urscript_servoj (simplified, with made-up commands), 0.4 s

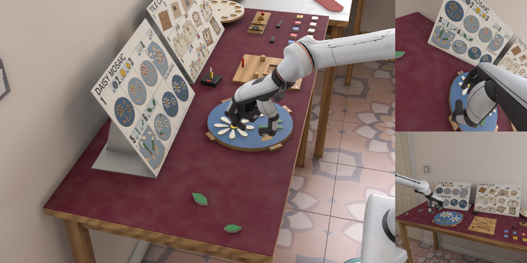R joints 19 -10 126 -3 36 -19, 525 -121 57, -5 2 -100, 97 -23 -6, 21, tips 24 37 155, 24 97 157, 8 62 106, -14 57 93, -30 55 84. Torso joints 321. Base. Camera 289 1040 969, 26 -75 -61, -95 -31 -3
servoj([0.3243, -0.1789, 2.1928, -0.0545, 0.6296, -0.3292])
rq_move(215)
set_thumb([0.024, 0.037, 0.155])
set_index([0.024, 0.097, 0.157])
set_middle([0.008, 0.062, 0.106])
set_ring([-0.014, 0.057, 0.093])
set_little([-0.030, 0.055, 0.084])
set_torso([0.321])
set_base([0.000, 0.000, 0.0000])

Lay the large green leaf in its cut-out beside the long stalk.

servoj([0.1205, -0.1631, 2.1734, -0.5518, 0.7215, 0.4412])
set_thumb([0.024, 0.036, 0.155])
set_base([0.000, 0.000, 0.0001])
